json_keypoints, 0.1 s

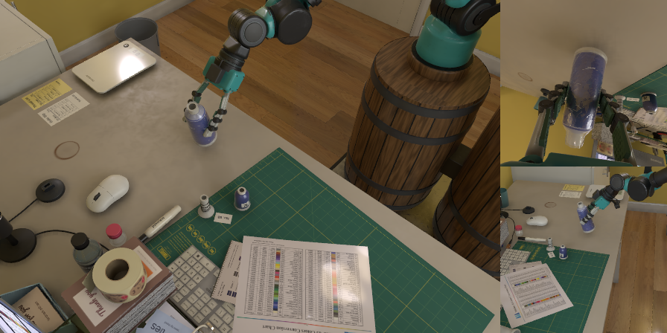R 489 748 100, 6 63 -77, -99 -6 -12, 57. Camera -102 1187 834, 43 -45 -78, -73 -69 0
{"arm": {"points": [482.3, 671.9, 192.7, 527.1, 750.2, 104.7, 450.9, 745.3, 95.1]}}

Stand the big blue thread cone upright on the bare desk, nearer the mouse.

{"arm": {"points": [488.1, 671.4, 181.7, 530.7, 758.0, 101.4, 457.6, 758.6, 96.8]}}
